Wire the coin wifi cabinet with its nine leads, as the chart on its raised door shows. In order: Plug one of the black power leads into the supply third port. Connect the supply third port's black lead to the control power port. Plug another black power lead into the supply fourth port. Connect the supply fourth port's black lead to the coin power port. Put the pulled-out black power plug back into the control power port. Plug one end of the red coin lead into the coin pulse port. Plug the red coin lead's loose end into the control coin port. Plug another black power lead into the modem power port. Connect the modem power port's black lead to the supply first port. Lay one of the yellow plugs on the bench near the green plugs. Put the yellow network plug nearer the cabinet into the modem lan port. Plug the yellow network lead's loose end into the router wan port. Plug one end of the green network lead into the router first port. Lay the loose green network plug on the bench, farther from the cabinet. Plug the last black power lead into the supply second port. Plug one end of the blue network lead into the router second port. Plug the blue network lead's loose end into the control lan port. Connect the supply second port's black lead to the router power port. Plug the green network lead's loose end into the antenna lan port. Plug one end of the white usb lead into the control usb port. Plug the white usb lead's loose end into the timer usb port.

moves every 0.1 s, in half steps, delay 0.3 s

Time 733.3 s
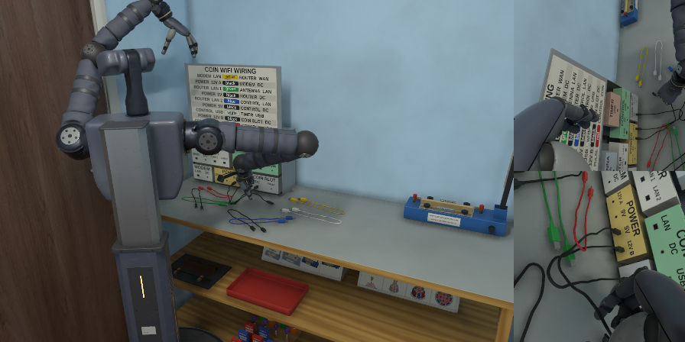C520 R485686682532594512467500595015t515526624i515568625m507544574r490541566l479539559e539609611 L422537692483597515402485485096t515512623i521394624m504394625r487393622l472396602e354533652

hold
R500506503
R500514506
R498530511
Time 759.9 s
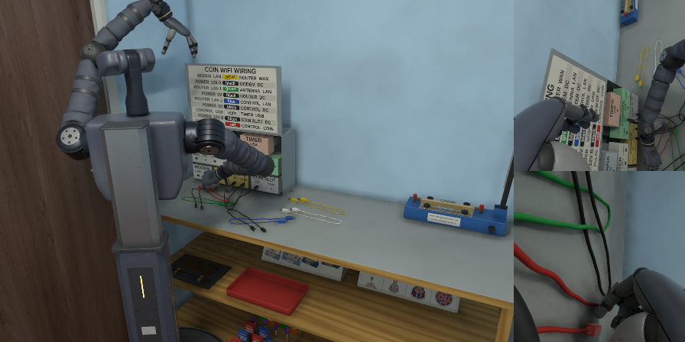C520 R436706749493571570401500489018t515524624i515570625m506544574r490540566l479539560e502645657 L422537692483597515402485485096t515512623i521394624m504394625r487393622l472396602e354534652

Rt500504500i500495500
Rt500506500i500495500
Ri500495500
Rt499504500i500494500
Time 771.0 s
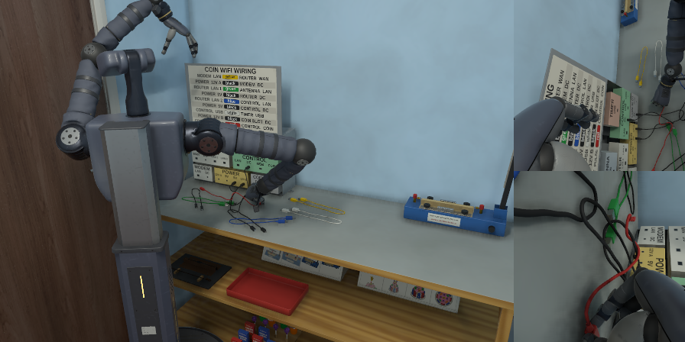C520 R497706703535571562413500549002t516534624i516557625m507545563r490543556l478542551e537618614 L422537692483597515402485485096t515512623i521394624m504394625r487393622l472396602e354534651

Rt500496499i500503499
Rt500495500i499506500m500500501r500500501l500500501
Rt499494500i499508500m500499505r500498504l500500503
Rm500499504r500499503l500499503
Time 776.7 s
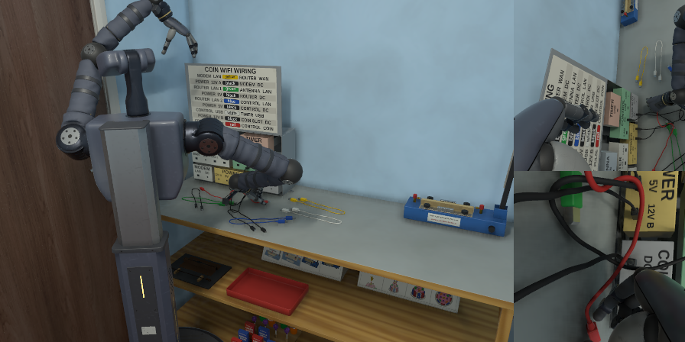C520 R500706705569571514480500598012t515528625i515566626m506543575r490540566l478539560e527640624 L422537692483597515402485485096t515512623i521394624m504394625r487393622l472396602e354534651

R500500500t500505500i501494500
Rt500505498i501495498
Rt501515494i502486494m500500497r500500498l501501498
Rt502525489i504477489r500500497
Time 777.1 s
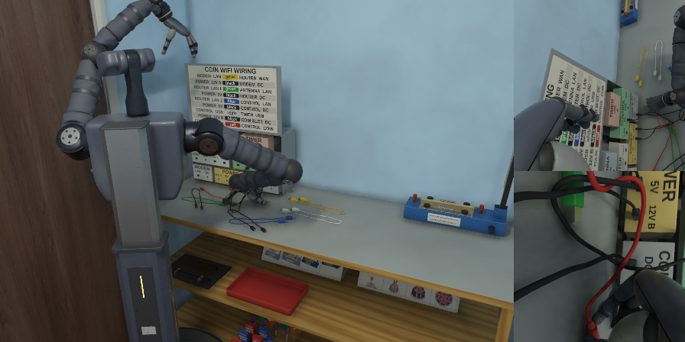C520 R500706705570570514479501598003t515534625i515560626m506543575r490540566l478539560e527640624 L422537692483597515402485485096t515512623i521394624m504394625r487393622l472396602e354534651

Rt503528488i505475488m500500497r500500497l501500497
R500492500m500500497r500500497l500500497
R500484500t503526488m500500497r500500497
R499468502503496500500m500500497r500500497l500500498
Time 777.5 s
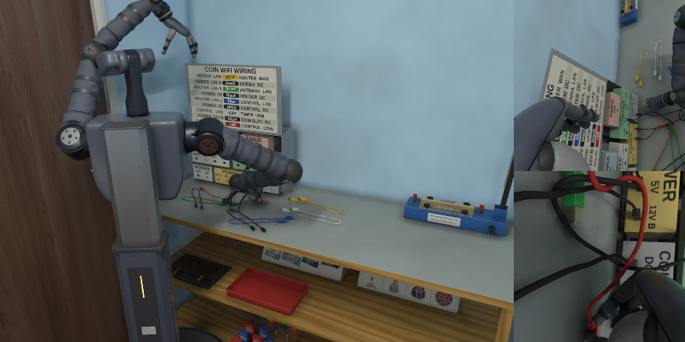C520 R500706705570570514479501598000t516536624i516558625m506544572r490540564l479540558e527640624 L422537692483597515402485485096t515512623i521394624m504394625r487393622l472396602e354534651

R499460502503490500500m500500497r500500497l501501498
R502462501503478500500
R503472500504468501500t502525489m500500497r500501497l500501498
R504480501504462501500
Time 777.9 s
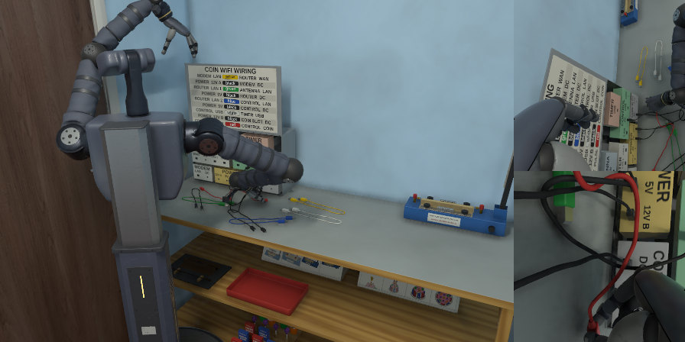C520 R500701706569570517477500597000t516537624i516558625m506544569r490540560l479540555e529636623 L422537692483597515402485485096t515512623i521394624m504394625r487393622l472396602e354534651

R506484505503460500500m500500497l500500498
R509486511503460500500
R511492515502460501500m500501498r499501499l500501499
R512498516500460500500
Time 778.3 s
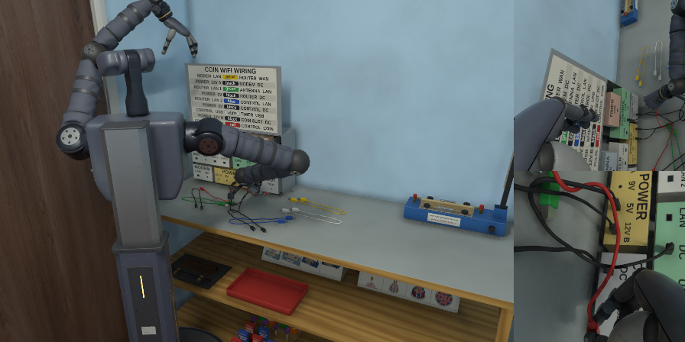C520 R501696707563569534455497589000t516537624i516558625m507544566r490541557l479541553e535625618 L423537692483597515402485485096t515512623i521394624m504394625r487393622l472396602e354534651

R512504516498462499500
R512508516496462499500m500500499r500502499
R512510516496462499500
R511510518497468500500
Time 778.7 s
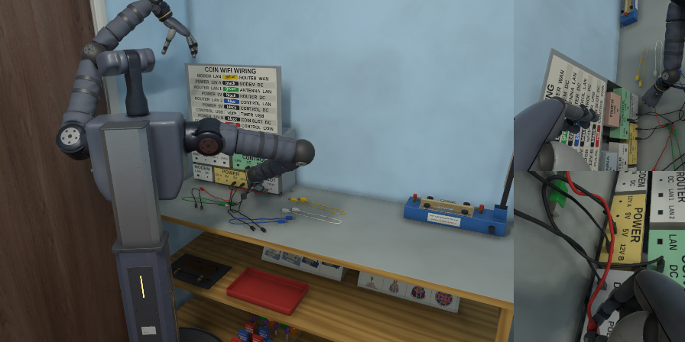C520 R502694710551569552431497572000t516537624i516558625m507545563r490542556l478542551e537617615 L422537692483597515402485485096t515512623i521394624m504394625r487393622l472396602e354534651

R511514518497476500500
R508512515497486500500
R505508510
R502504504
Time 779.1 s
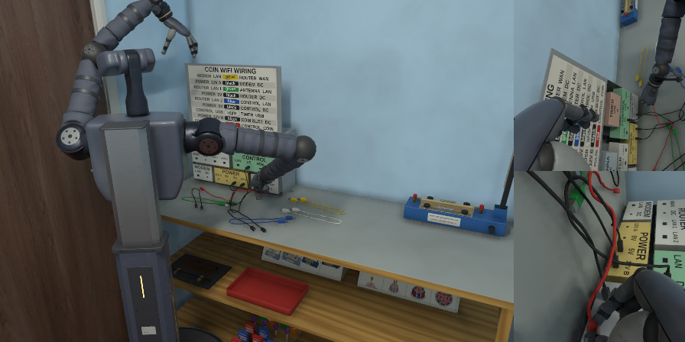C520 R505697715536570561414500551000t516537624i516558625m507545563r490543556l478542551e538616616 L422537692483597515402485485096t515512623i521394624m504394625r487393622l472396602e354534651

hold
hold
R500500506500498500500
R501500511
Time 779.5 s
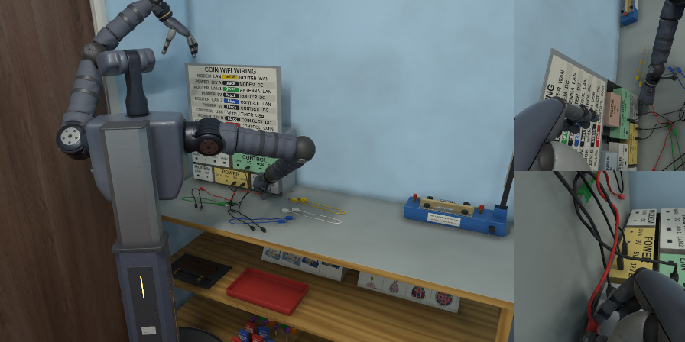C520 R506698716535571562413500549000t516537624i516558625m507545563r490543556l478542551e537617617 L422537692483597515402485485096t515512623i521394624m504394625r487393622l472396602e354534651

R502500513500498500500
R505500510
R503500508
R500500506
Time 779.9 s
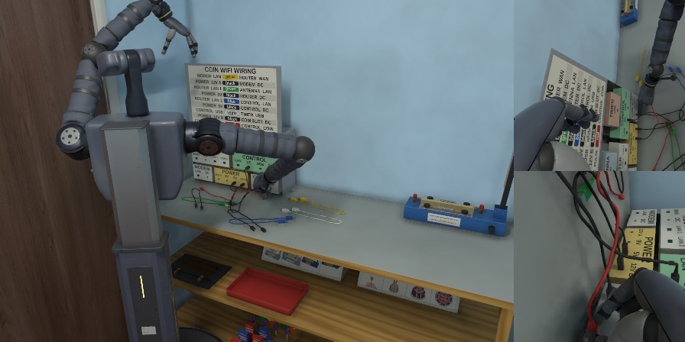C520 R506698718534571562412500548000t516537624i516558625m507545563r490543556l478542551e537617618 L422537692483597515402485485096t515512623i521394624m504394625r487393622l472396602e354534651

R496498505
R496500505
R500502503
R507502498
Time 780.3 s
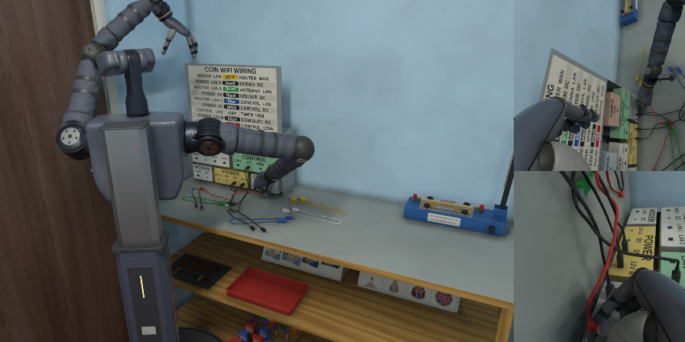C520 R506698719534571562412500548000t517537624i516558625m507545563r490543556l478542551e537617619 L422537692483597515402485485096t515512623i521394624m504394625r487393622l472396602e354534651

R511500496
R511498496
hold
R503496503
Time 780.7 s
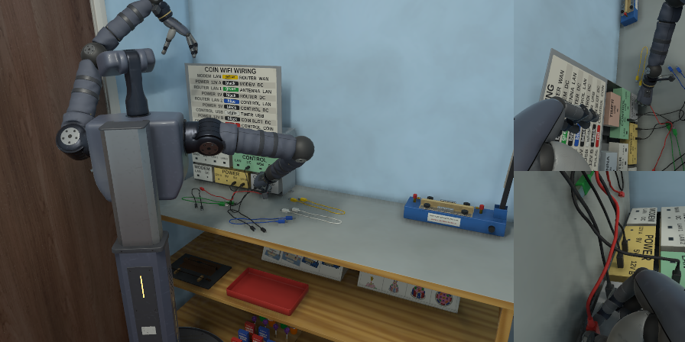C520 R507699719534571562412500548000t517537624i516558625m507545563r490543556l478542551e537617619 L422537692483597515402485485096t515512623i521394624m504394625r487393622l472396602e354534651

R503500505
R505502504
R506502502
hold
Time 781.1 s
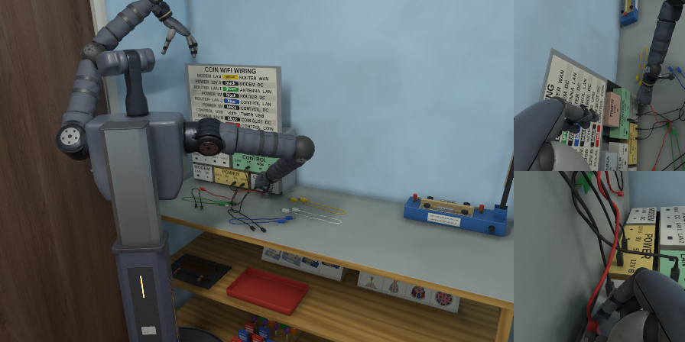C520 R507698719534571562412500548000t516537624i516558625m507545563r490543556l478542551e537617619 L422537692483597515402485485096t515512623i521394624m504394625r487393622l472396602e354534651

hold
R509500511500502500500t502530486i506470485
R515498519t502531485i506469484
R518498519
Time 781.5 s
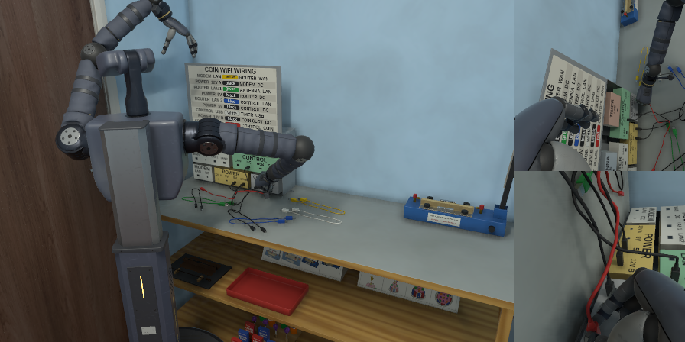C520 R508698719534571562412500548000t516537624i516558625m507545563r490543556l478542551e537617619 L422537692483597515402485485096t515512623i521394624m504394625r487393622l472396602e354534651

R520500517501502498500i506469483
R519500514
R521500513
R518500516
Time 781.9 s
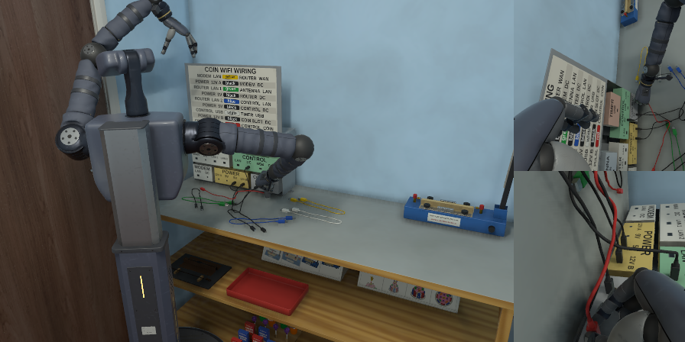C520 R509698721533571562412500548000t517537624i517558625m507545563r490543556l478542551e537617621 L422537691483597515402486485096t515512623i521394624m504394625r487393622l472396602e354534651

R515498516t503531484
R514500515
R511500512
R512502510
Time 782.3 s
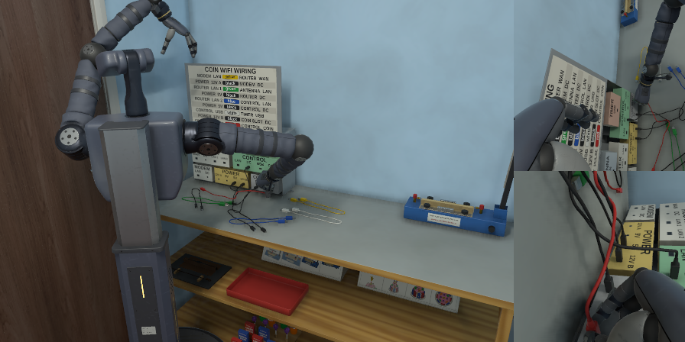C520 R509698721533571562412500548000t517537624i517558625m507545563r490543556l478542551e537617621 L422537691483597515402486485096t515512623i521394624m504394625r487393622l472396602e354534651

R515502510
hold
R516500509
R509500505
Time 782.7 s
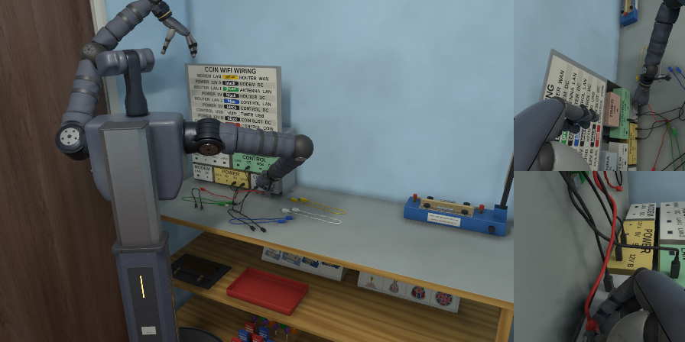C520 R509698722533571562412500548000t518538624i517558625m507545563r490543556l478542551e536617621 L422537691483597515402486485096t515512623i521394624m504394625r487393622l472396602e354534651

R502500501
R500500500
hold
hold
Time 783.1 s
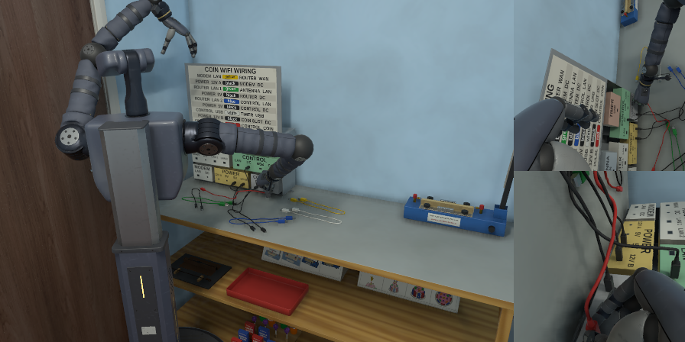C520 R509698722534571562412500548000t517537624i516558625m507545563r490543556l478542551e537617621 L422537692483597515402486485096t515512623i521394624m504394625r487393622l472396602e354534651

Rt501524490i504476489
Rt500508497i501491497
Rt500499500i500501500
Rt500498500i500502500
Rt500497500i500503500
